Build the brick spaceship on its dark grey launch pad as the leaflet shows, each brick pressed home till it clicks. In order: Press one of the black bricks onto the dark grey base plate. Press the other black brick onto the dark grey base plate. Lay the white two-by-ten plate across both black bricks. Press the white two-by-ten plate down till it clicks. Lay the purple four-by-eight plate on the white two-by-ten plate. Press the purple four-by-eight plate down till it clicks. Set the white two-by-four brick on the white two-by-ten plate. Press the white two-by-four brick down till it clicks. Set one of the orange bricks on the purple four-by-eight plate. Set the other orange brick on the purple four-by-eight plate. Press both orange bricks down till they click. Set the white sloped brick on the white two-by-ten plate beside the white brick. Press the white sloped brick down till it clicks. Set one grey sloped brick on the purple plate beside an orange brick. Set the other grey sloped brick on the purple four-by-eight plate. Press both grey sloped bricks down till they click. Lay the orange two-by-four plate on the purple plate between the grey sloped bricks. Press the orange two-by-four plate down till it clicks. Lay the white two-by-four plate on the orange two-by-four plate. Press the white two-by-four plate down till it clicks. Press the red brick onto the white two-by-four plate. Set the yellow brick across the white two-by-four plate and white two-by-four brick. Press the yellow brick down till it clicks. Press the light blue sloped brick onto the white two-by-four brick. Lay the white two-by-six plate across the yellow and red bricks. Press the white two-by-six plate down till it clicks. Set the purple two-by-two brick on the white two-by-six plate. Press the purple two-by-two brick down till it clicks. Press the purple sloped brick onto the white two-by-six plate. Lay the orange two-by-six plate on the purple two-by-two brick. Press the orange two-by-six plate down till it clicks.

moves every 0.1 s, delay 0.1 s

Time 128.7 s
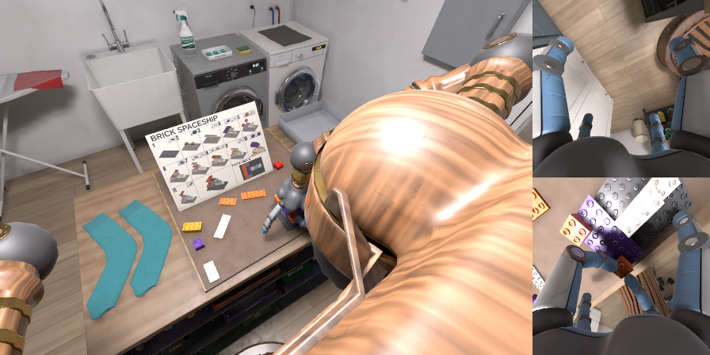C548 R522683368499600501549502413026t500477663i621500675m500523663r378500674e607550361 L321649224500600500565500576195t500610679i610500679m500390679r390500679e400591289 E450548

Ri516500490r481500488
Ri515500489r486500490
R500497499i513500490r490500492
R500488499
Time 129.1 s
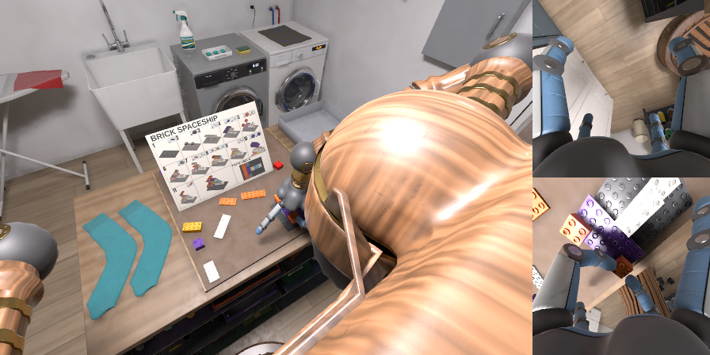C548 R522682368499600501549502413030t500475663i641500662m500524663r358500661e607550361 L321649224500600500565500576195t500610679i610500679m500390679r390500679e400591289 E450548

R499481500t500498500i504500496m500503500r497500497
R497484503t500492500m500508500r498500498
R497492505t500489504i501500499m500514506
R497495506t500486512m500517514r496500497
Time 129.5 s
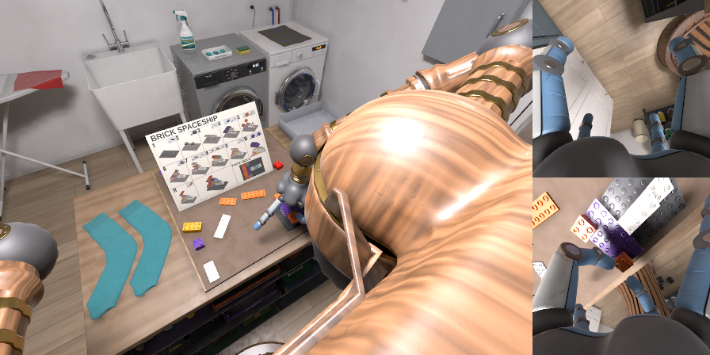C548 R522676370499600501549502413044t500468664i645500658m500532665r357500660e606544361 L321649224500600500565500576195t500610679i610500679m500390679r390500679e400591289 E450548

R496496506t500486514m500513512
R496496505500500499500t500490510m500511509r498500498
R496495505
R497495505t500497502
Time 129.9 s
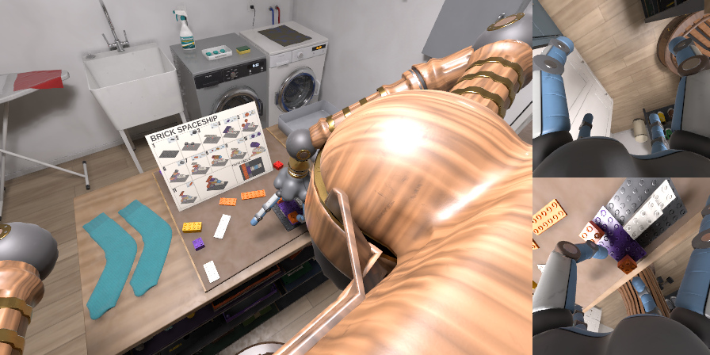C548 R520675373500600501549501413074t500454678i646500658m500547678r354500657e604543362 L321649224500600500565500576195t500610679i610500679m500390679r390500679e400591289 E450548

R497496505t500499500
R497498504t500498500
R498500504
R498502503
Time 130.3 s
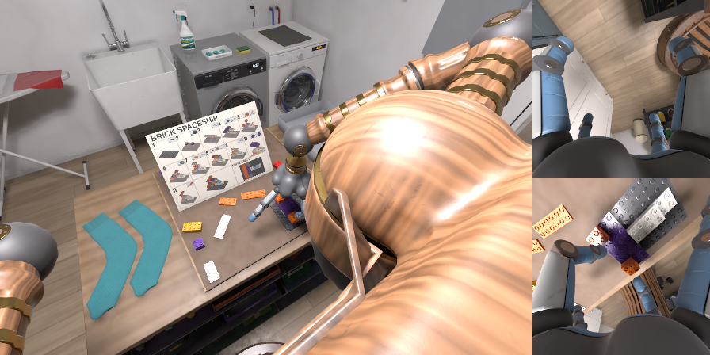C548 R519674376500600501549501413077t500452679i646500658m500548679r354500657e603542364 L321649224500600500565500576195t500610679i610500679m500390679r390500679e400591289 E450548

R497502503499500500500
R497502503
R498501503
R498501503
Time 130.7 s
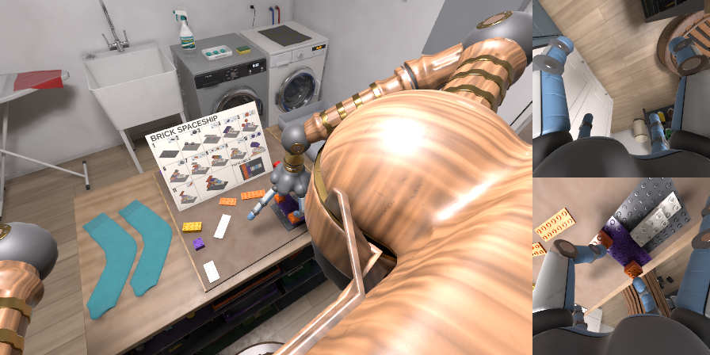C548 R517675377500600500548500413077t500452679i646500658m500548679r354500657e601544365 L321649224500600500565500576195t500610679i610500679m500390679r390500679e400591289 E450548

R498502503
hold
hold
hold
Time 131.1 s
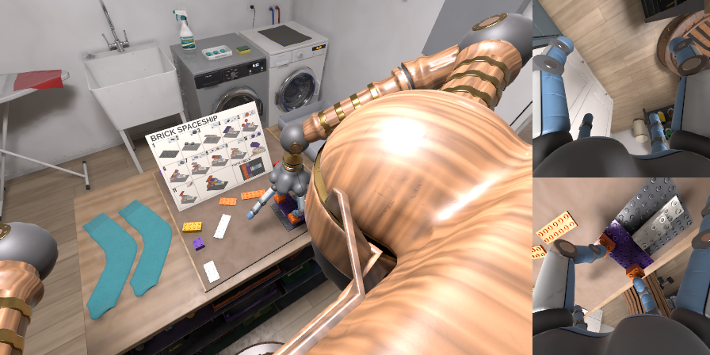C548 R517676379500600500549500413077t500452679i646500658m500548679r354500657e601544366 L321649224500600500565500576195t500610679i610500679m500390679r390500679e400591289 E450548

R500502499
R500505499
R500506499
R500506499
R500507498
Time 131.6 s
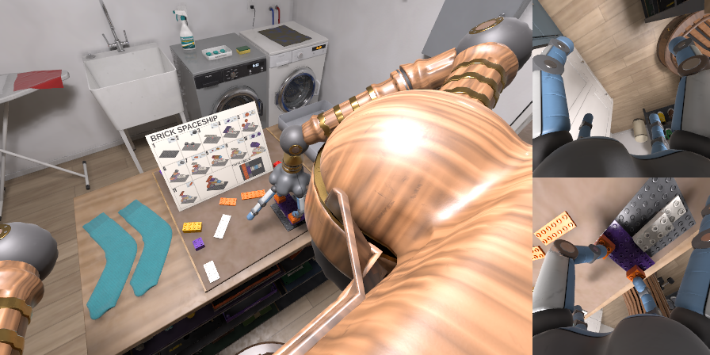C548 R517679379500600500549500413076t500453678i646500658m500548679r354500657e601547367 L321649224500600500565500576195t500610679i610500679m500390679r390500679e400591289 E450548

R500509498
R500510499499500500500t500498501
R501511499
R501512499t500496502m500503502
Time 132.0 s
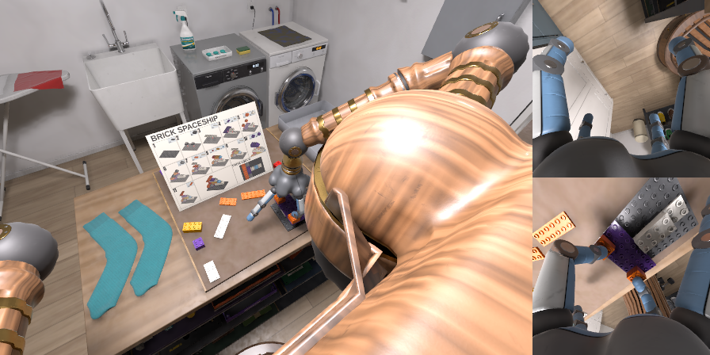C548 R517680379500600500549500413073t500455677i646500658m500547677r354500657e600548368 L321649224500600500565500576195t500610679i610500679m500390679r390500679e401591290 E450548

R501513498t500495503m500503503
Rt500494503m500503503
Rt500494503
Rt500493503m499504503
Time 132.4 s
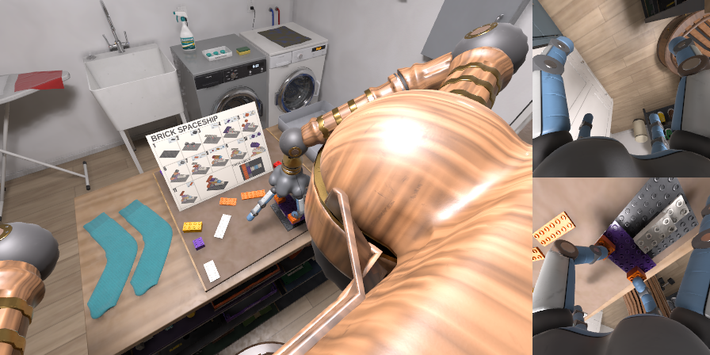C548 R517680380499600500549501413073t500454678i646500658m500547677r354500657e600548368 L321649225500600500565500576195t500610679i610500679m500390679r390500679e401591290 E450548

hold
Rt500492504m499505504
hold
Rt500491504m499506504
Rm499506504
Rt500490503m499507504
hold
R500511499t500489503m499508504
R500507499
R500504499m499509504
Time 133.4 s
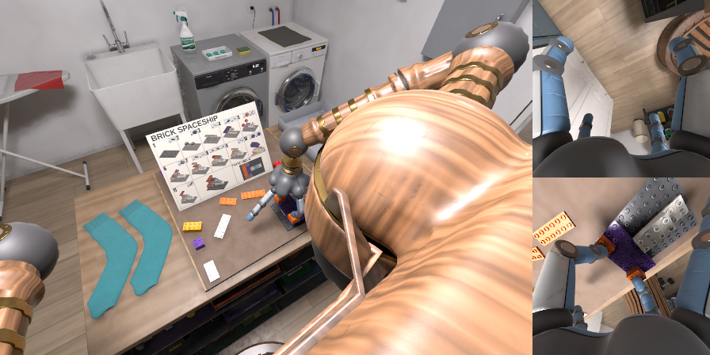C548 R517679379500600500549500413073t500454678i646500658m500546679r354500657e600548368 L321649224500600500565500576195t500610679i610500679m500390679r390500679e400591290 E450548

R500502499500500500500t500488504m499510504
R500500499t500488503
R500498499501500500500t500488503m499510503
R500497499t500488502m499510502
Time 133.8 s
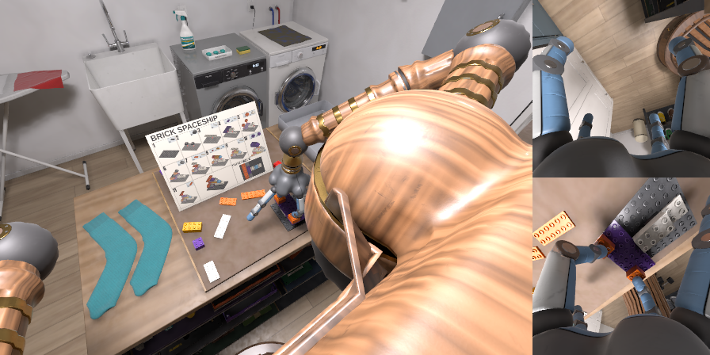C548 R517679379500600500549500413076t500452680i646500658m500548681r354500657e600547367 L321649224500600500565500576195t500610679i610500679m500390679r390500679e400591289 E450548

R499495500
R495488503500499500500m500508500
R490480508500498500500t500506497m500493494
R481473516500497500500t500518489m501482485
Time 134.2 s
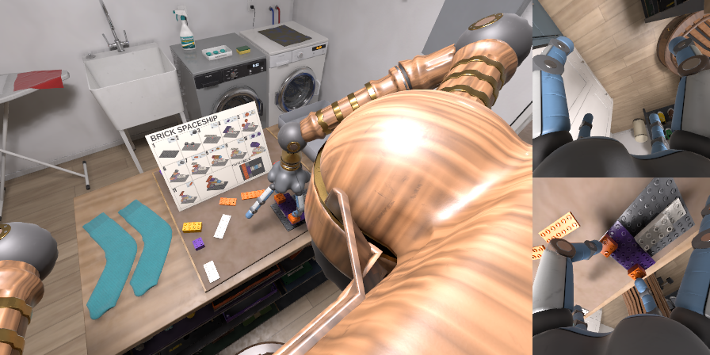C548 R515673381500600500550500413090t500444681i646500658m499554680r354500657e599543367 L321649224500600500565500576195t500610679i610500679m500390679r390500679e400591289 E450548

R472469523500496500500m501485489e475481514
R469467526500495500500t500509494m500492493e472482515
R468466527500495500500t500506494m500492493e475485513
R469466527500495500500t500512492m500488494e476488512
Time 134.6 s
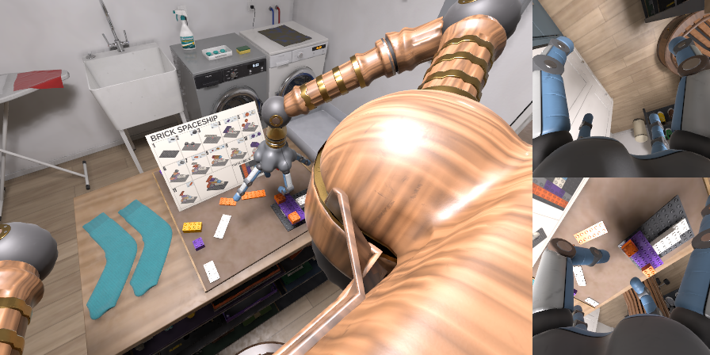C548 R502659392500600500556500417056t500461670i646500658m500537667r354500657e589534372 L321649224500600500565500576195t500610679i610500679m500390679r390500679e401591289 E450548

R469466527500495500500t500511493m500488496e476489512
R468467527501495501500m500490498e481504513
R467469527501495501500t500503499m500494499e482514515
R468470528500495500500t500503500m500495500
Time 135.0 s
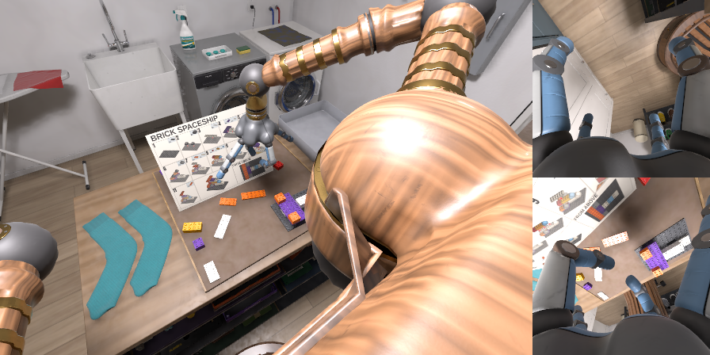C548 R487645405500600500562500422032t500472663i646500658m500524663r354500657e580534377 L322649224500600500565500576195t500610679i610500679m500390679r390500679e401591289 E450548

R467470529500495500500t500504500m500496500
R466470528501495500500t500504500e467497514
R467469528501494500500t500506500e465495513
R467469528501494500500t500502499m500497498r501500501e466502514
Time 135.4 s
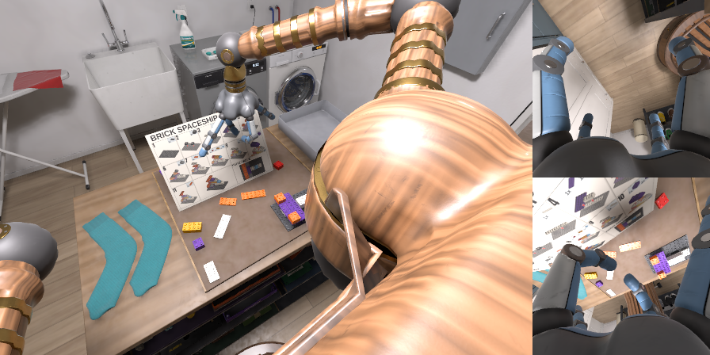C548 R473631418500600500569500427023t500477663i646500658m500520663r354500657e567532383 L322649223500600500565500576195t500610679i610500679m500390679r390500679e401591289 E450548

R467471529501495500500t500505497i495500504m500491495r506500505e468516516
R466475530501495500500t500501499i500501500m500498499r501500500
R465480532501495500500t500504498i497500503m500496498r503500503
R463485534501495500500t500500502i503500498m500505503r496500497e450508513
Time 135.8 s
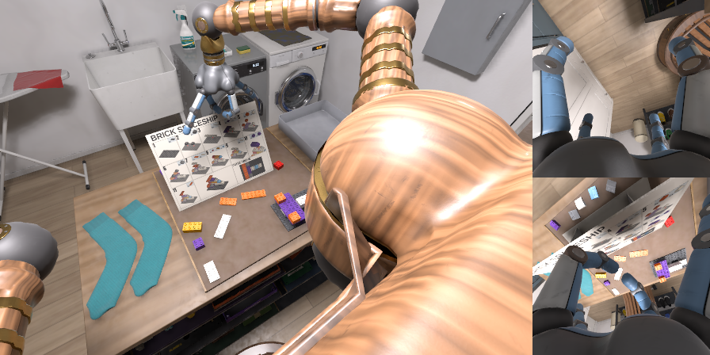C548 R457620433500600499575500433015t500481661i644500659m500515660r357500659e552537389 L322649223500600500565500576195t500610679i610500679m500390679r390500679e401591289 E450548

R462492536501495500500t500499502e447510511
R462497537501495500500e444515509
R466502534502496500500i502500498e446515506
R476505523502497500500
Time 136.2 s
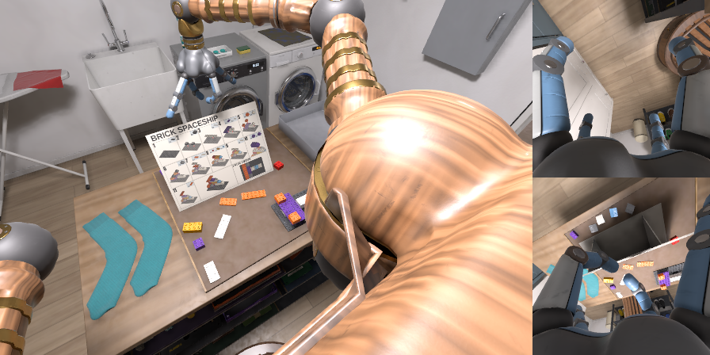C548 R441619449500600499579499439019t500480663i644500659m500519663r354500658e530542393 L322649223500600500565500576195t500610679i610500679m500390679r390500679e401591289 E450548

R485505512502498500500e474524504
R491506508e483545506
R496505505e487545505
R499504502e491532502
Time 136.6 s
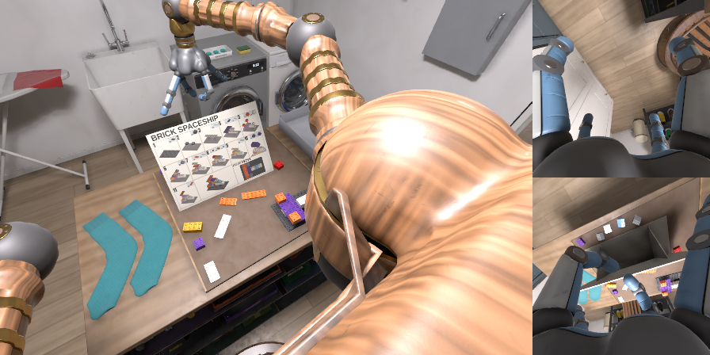C548 R436621454500600499580500441020t500480663i644500659m500520663r354500658e523556395 L322649223500600500565500576195t500610679i610500679m500390679r390500679e401591289 E450548

hold
hold
hold
hold
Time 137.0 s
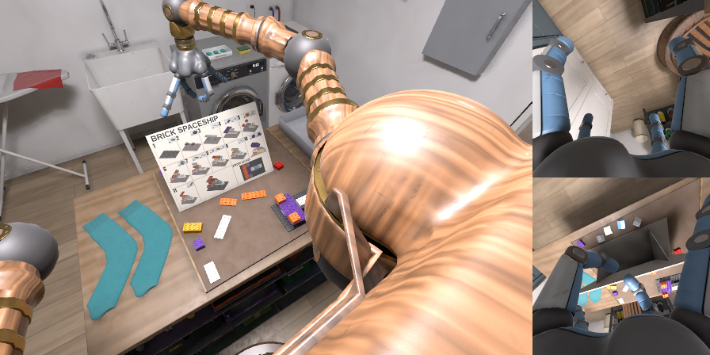C548 R436622454500600500580500441020t500480663i644500659m500520663r354500658e523560395 L322649223500600500565500576195t500610679i610500679m500390679r390500679e401591289 E450548

hold
R499501499500501500500
R494508503500505500500
R489517509500510500500
R482528514500514500500
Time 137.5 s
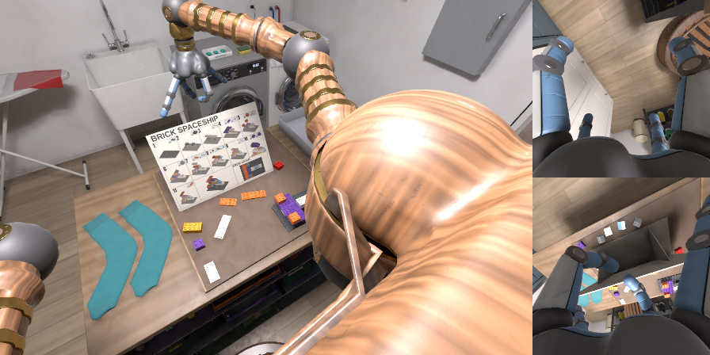C548 R434625456500600500577500436020t500480663i644500659m500520663r354500658e518562395 L322649223500600500565500576195t500610679i610500679m500390679r390500679e401591289 E450548

R478537516501516500500
R478543513501514500500
R482547508501511500500e459522490
R487549499502507500500
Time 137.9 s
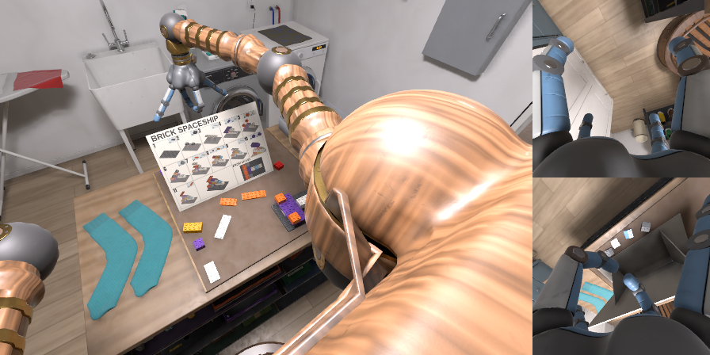C548 R425642463500600498561499421020t500480663i644500659m500520663r354500658e501571391 L322649223500600500565500576195t500610679i610500679m500390679r390500679e402591289 E450548

R492548493502505501500
R495549487501503501500
R497549483501502500500
R498548481e500526494
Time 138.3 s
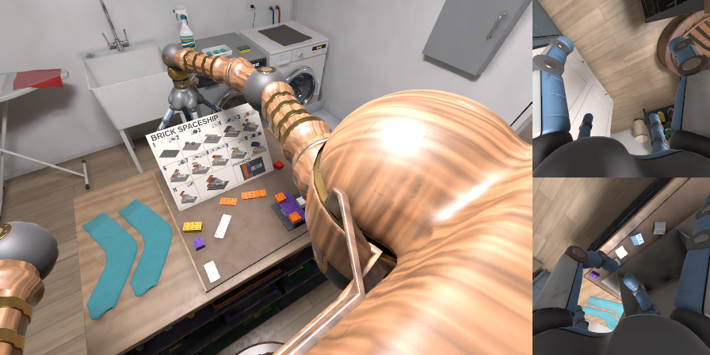C548 R422664460500600499555499417020t500480663i644500659m500520663r354500658e500583390 L322648223500600500565500576195t500610679i610500679m500390679r390500679e401591289 E450548

R500545481501501501500e501522497
R501535483e500520497
R502525487500501500500
R501511492
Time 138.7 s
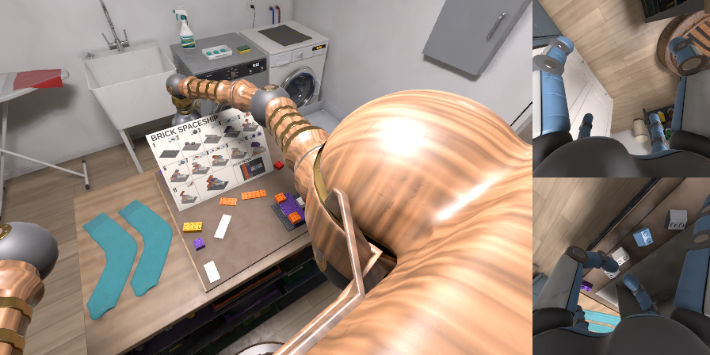C548 R422683453500600500554500416020t500480663i644500659m500520663r354500658e503591389 L322649223500600500565500576195t500610679i610500679m500390679r390500679e401591289 E450548

hold
hold
hold
hold
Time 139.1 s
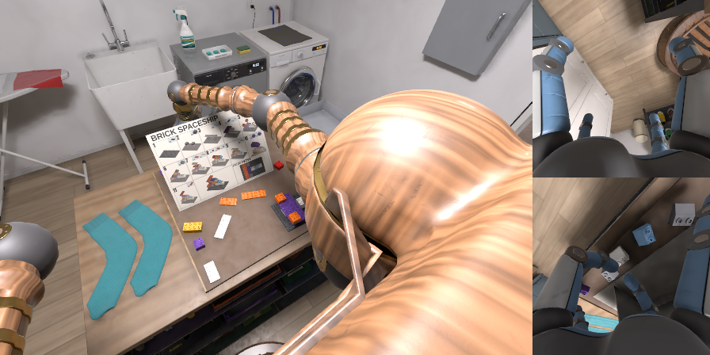C548 R422685452500600500554500416020t500480663i644500659m500520663r354500658e503592389 L322649223500600500565500576195t500610679i610500679m500390679r390500679e401591289 E450548

hold
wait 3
R501506498
R501513498
R501516497
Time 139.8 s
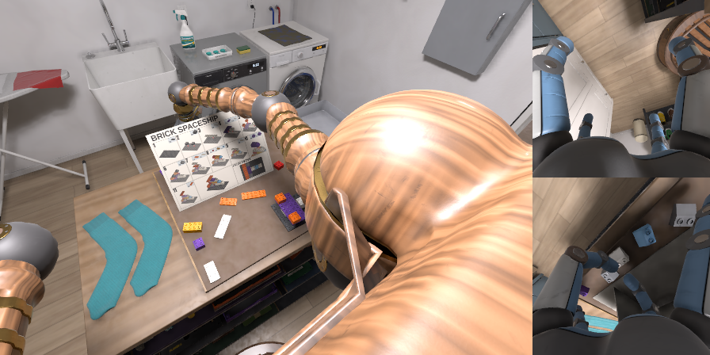C548 R422688452500600500554500416020t500480663i644500659m500520663r354500658e502594388 L322649223500600500565500576195t500610679i610500679m500390679r390500679e401591289 E450548

R501514498
R501508498
hold
hold
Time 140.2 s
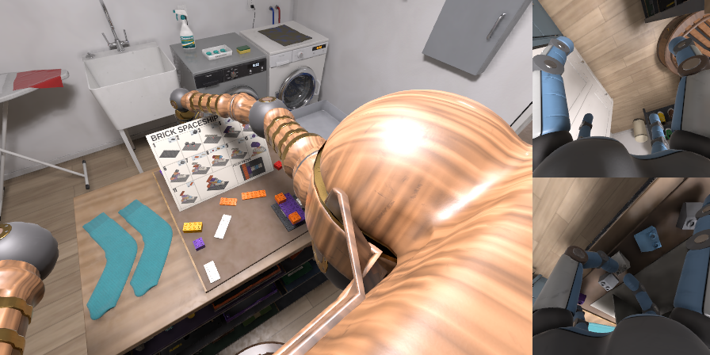C548 R422692452500600500554500416020t500480663i644500659m500520663r354500658e501596387 L322649223500600500565500576195t500610679i610500679m500390679r390500679e401591289 E450548

Rt500503500i502500498m500498500
Rt500505500m500495500
Rt500505500
Rt500505500m500495500
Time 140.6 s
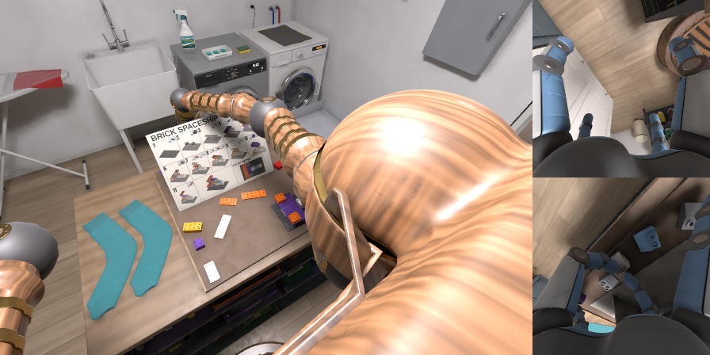C548 R422692452500600500554500416012t500485663i643500660m500516663r354500658e501596387 L322649223500600500565500576195t500610679i610500679m500390679r390500679e401591289 E450548

Rt500505500m500495500
Rt500505500m500495500
Rt500505500m500495500
Rt500505500m500495500
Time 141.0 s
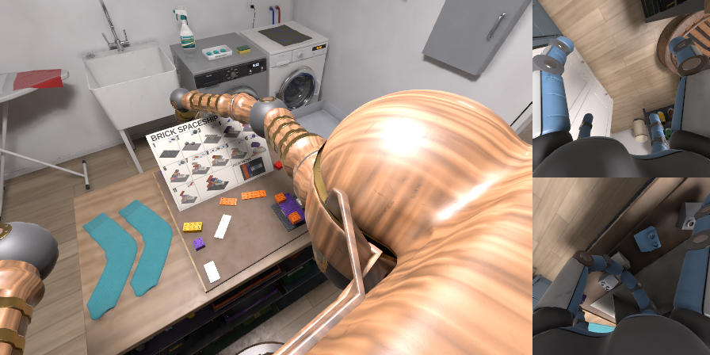C548 R422692452500600500554500416001t500490663i643500660m500511663r354500658e501596387 L322649223500600500565500576195t500610679i610500679m500390679r390500679e401591289 E450548

Rt500502498m500496497
Rt500507493i499500500m500488489r503500503
Rt500512488i496500504m500480482r507500506
Rt500514487i493500506m500479480r509500508
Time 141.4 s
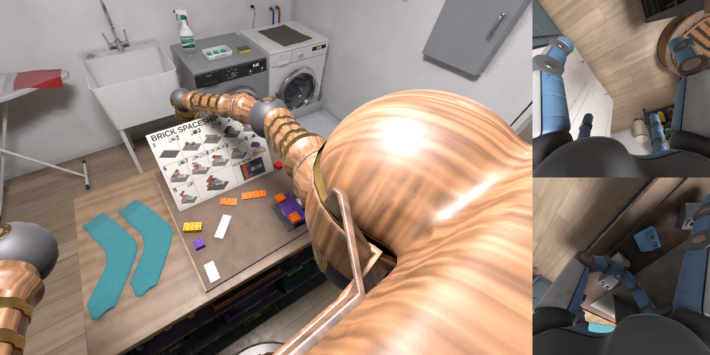C548 R422692452500600500554500416001t500490663i640500663m500511664r357500660e501596387 L322649223500600500565500576195t500610679i610500679m500390679r390500679e401591289 E450548

Rt500515487i493500505m500478480r508500506
Ri493500505r508500506
Ri493500505r508500506
Ri493500505r506500504
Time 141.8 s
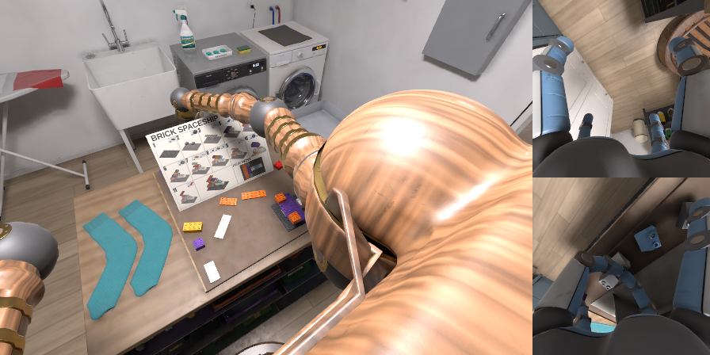C548 R422692452499600499554500416001t500490664i632500669m500511664r366500668e502596388 L322649223500600500565500576195t500610679i610500679m500390679r390500679e401591289 E450548

hold
Ri498500501
hold
hold
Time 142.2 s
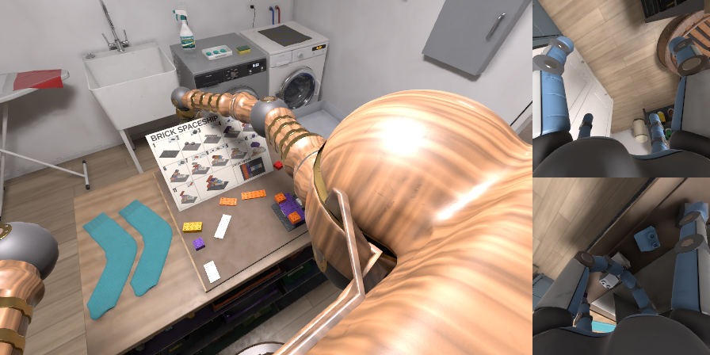C548 R422691452499600499554500416001t500490664i628500672m500511664r371499671e502596388 L322649224500600500565500576195t500610679i610500679m500390679r390500679e401591289 E450548

R500503497
hold
hold
R500499497
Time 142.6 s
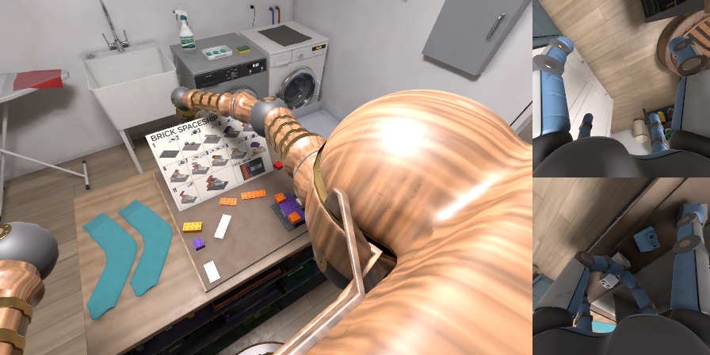C548 R422691453499600499554500416001t500490664i627500672m500511664r372499672e501596388 L322649224500600500565500576195t500610679i610500679m500390679r390500679e401591289 E450548

R500495497
R500490497
R500486497
R501488497
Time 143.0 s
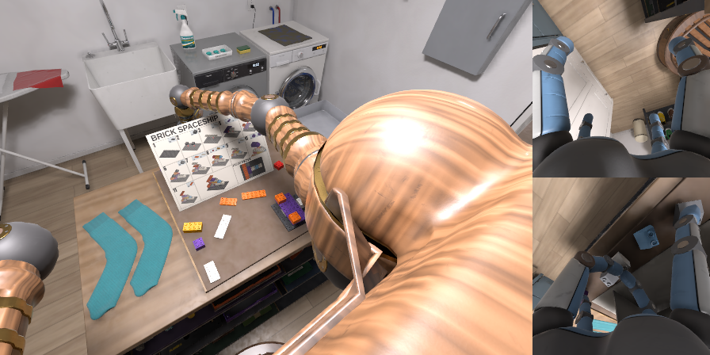C548 R422688452500600500554500416001t500490664i624500674m500511664r375500674e503594388 L322649223500600500565500576195t500610679i610500679m500390679r390500679e402591289 E450548

hold
hold
hold
hold
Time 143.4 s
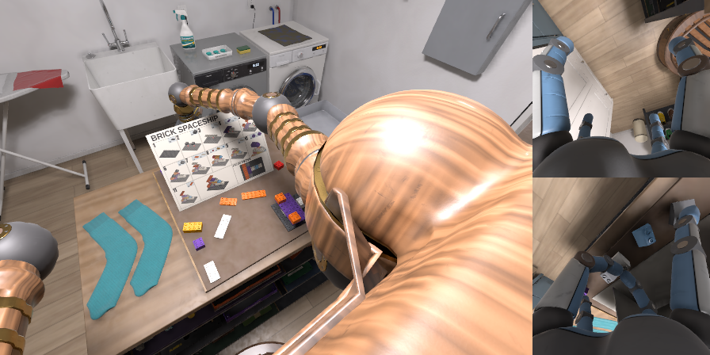C548 R422687452500600500554500416001t500490664i623500674m500511664r376500674e503594389 L322649223500600500565500576195t500610679i610500679m500390679r390500679e401591289 E450548

R503491501500501500500
R508483505500504500500
R518480513500510500500e504489503
R529480522500516500500e506487504
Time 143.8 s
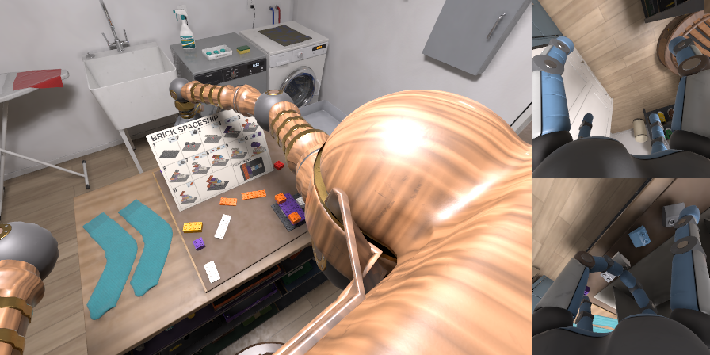C548 R426681455500600500547500412001t500490664i623500675m500511664r376500674e506590390 L322649223500600500565500576195t500610679i610500679m500390679r390500679e402591289 E450548

R535479528500519500500
R537478529500520500500
R538478528500520500500
R538477526500521500500
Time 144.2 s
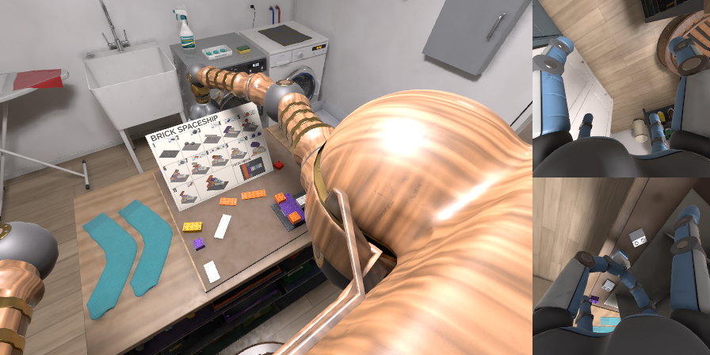C548 R441673468500600500519500402001t500490664i623500675m500511664r376500674e513586392 L322649223500600500565500576195t500610679i610500679m500390679r390500679e401591289 E450548

R541476524501521499500
R541476523501520499500e507486502
R543477521500520500500
R544477519500521500500
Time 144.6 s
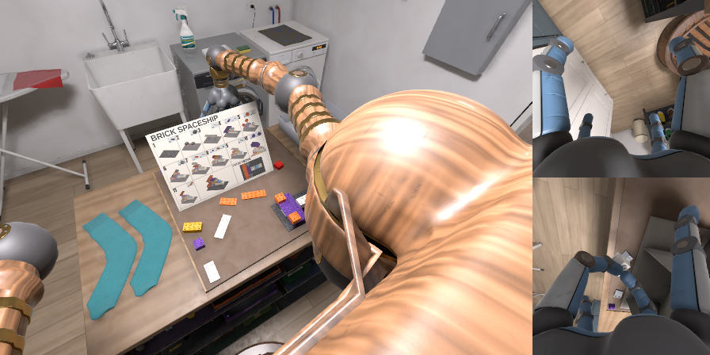C548 R460663480500600500487500401001t500490664i623500675m500511664r376500674e520580394 L322649223500600500565500576195t500610679i610500679m500390679r390500679e401591289 E450548

R546479517501522499500
R547482515501522499500
R549486512500521500500
R550490510500520500500e516493500
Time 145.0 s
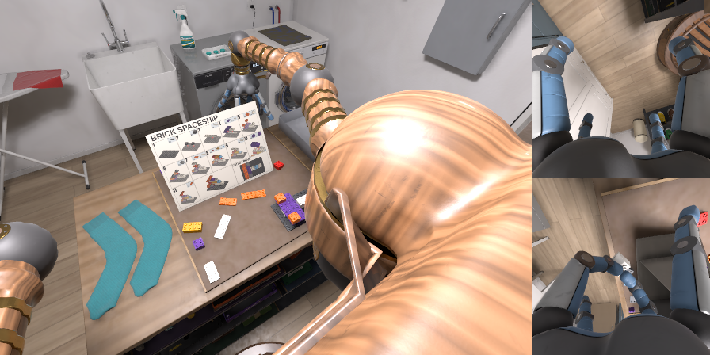C548 R481655487500600500454500411001t500490664i623500675m500511664r376500674e530577394 L322649223500600500565500576195t500610679i610500679m500390679r390500679e401591289 E450548

R552496506500519499500
R551499500501516499500
R546503486501512500500
R540504474500508500500
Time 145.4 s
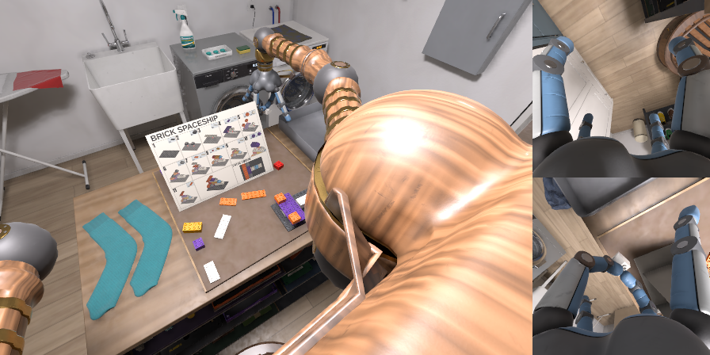C549 R502656487501600501434501425001t500490664i623500675m500511664r376500674e549577392 L322649223500600500565500576195t500610679i610500679m500390679r390500679e401591288 E450548

R534504465500506500500e553506487
R527505458500505500500e552505483
R523505453499505500500e548508480
R520506451499505500500e544509478
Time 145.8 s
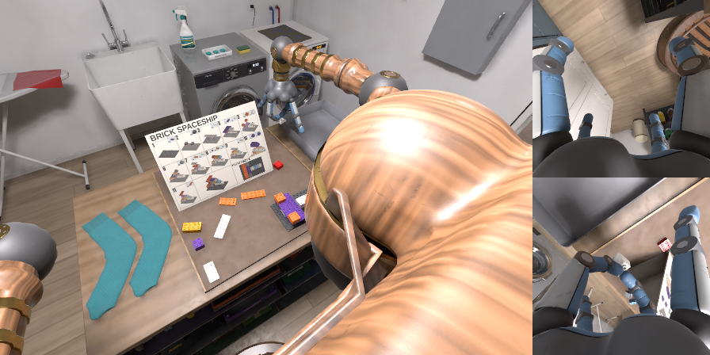C548 R515658470501600502427502432001t500490664i623500675m500511664r376500674e575580384 L321649223500600500565500576195t500610679i610500679m500390679r390500679e400591289 E450548

R519507450499504500500e541510476
R518507449498504500500e538509475
R518506449498504500500e535507475
R517507449499504500500e532510474
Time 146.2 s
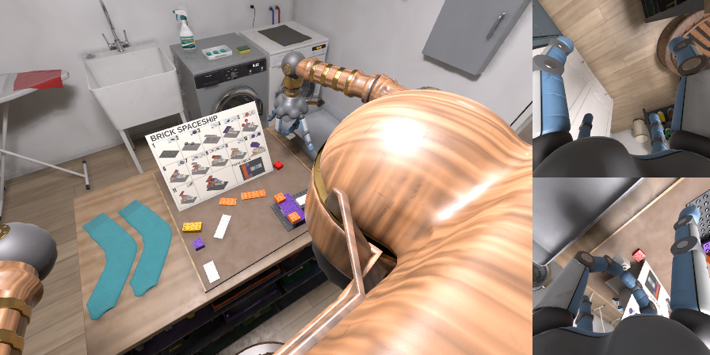C548 R524661449502600502422502437001t500490664i623500675m500511664r376500674e595583372 L321649223500600500565500576195t500610679i610500679m500390679r390500679e400591289 E450548

R517506449499504500500e531509472
R517507449499504500500e529509471
R518507449499504500500e528508470
R517506450498504500500e526506470
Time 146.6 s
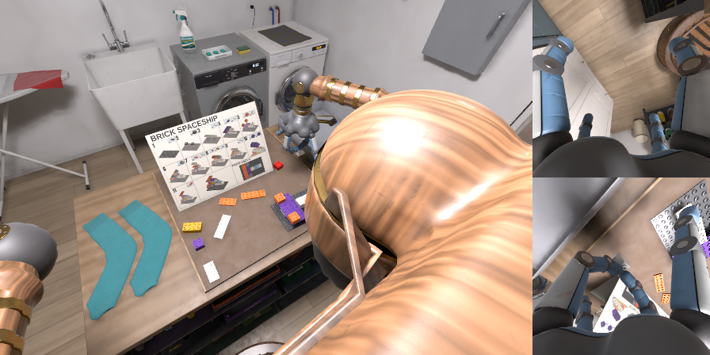C548 R531665427502600502418503443001t500490664i623500675m500511664r376500674e609587357 L321649223500600500565500576195t500610679i610500679m500390679r390500679e400591289 E450548

R513505460498503500500e519484482
R508503474499502500500e511455497
R506502482499501500500e504447504
R505501484499501500500e501452504
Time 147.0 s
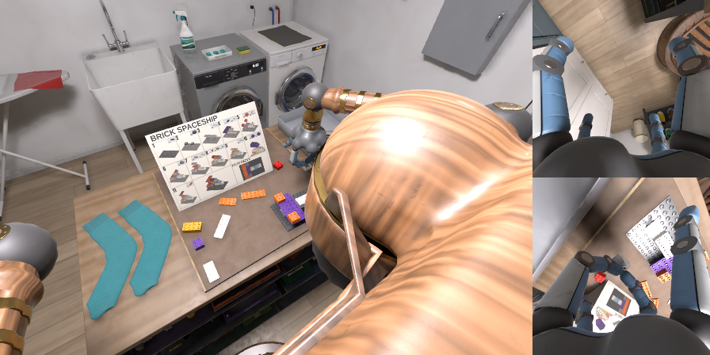C548 R536668414502600502416502446001t500490664i623500675m500511664r376500674e616573352 L321649224500600500565500576195t500610679i610500679m500390679r390500679e400592289 E450548

R506501484499501500500e500459502
R506501483499501500500e499465501
R508501479500502500500e497462500
R512505467500503501500e496452496
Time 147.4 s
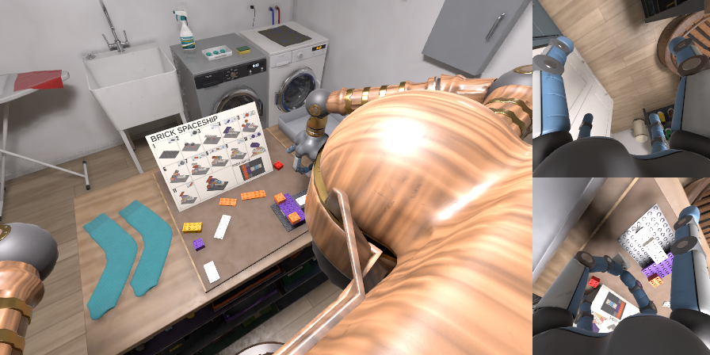C548 R539669407502600501415503448001t500490664i623500675m500511664r376500674e616555352 L321649224500600500565500576195t500610679i610500679m500390679r390500679e400592289 E450548

R513510463500503501500e493453497
R510519473500502500500e492479504
R505526485499501500500e495507508
R502527494
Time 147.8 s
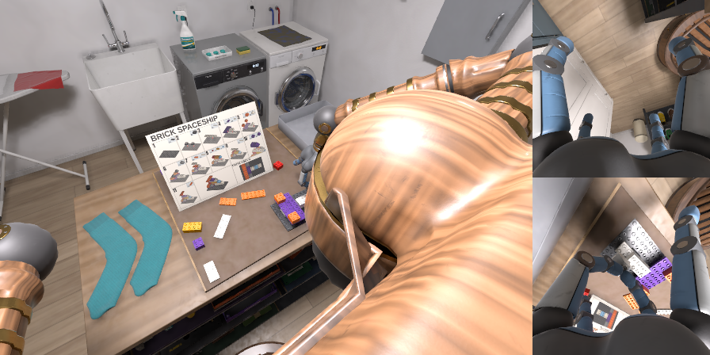C548 R543677396502600501413502451001t500490664i623500675m500511664r376500674e614544352 L321649224500600500565500576195t500610679i610500679m500390679r390500679e400591290 E450548

R501520498
R500509499
hold
hold
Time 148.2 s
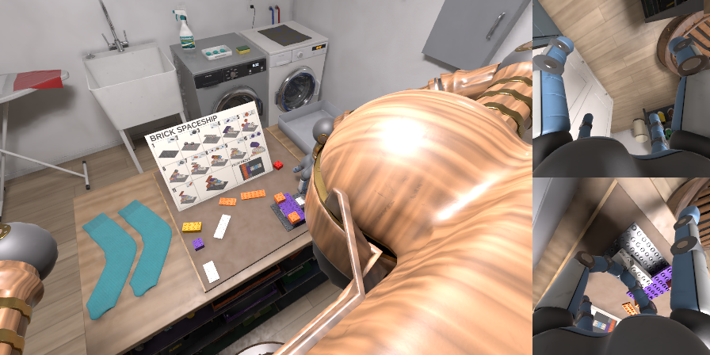C548 R543682395502600501413502451001t500490664i623500675m500511664r376500674e614549352 L321649224500600500565500576195t500610679i610500679m500390679r390500679e400591289 E450548

hold
R500499496e497496503
R500500493500500501500e496492503
R500501494e494491505
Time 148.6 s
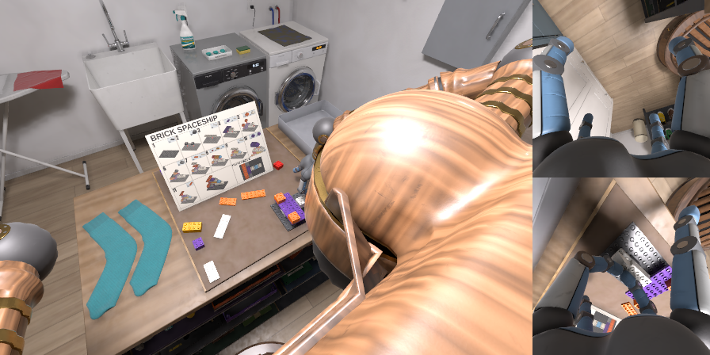C548 R543682394501600501413501451001t500490664i623500675m500511664r376500674e614547353 L321649224500600500565500576195t500610679i610500679m500390679r390500679e400591289 E450548

Re494493506
R500500498
R500501498
R500502498
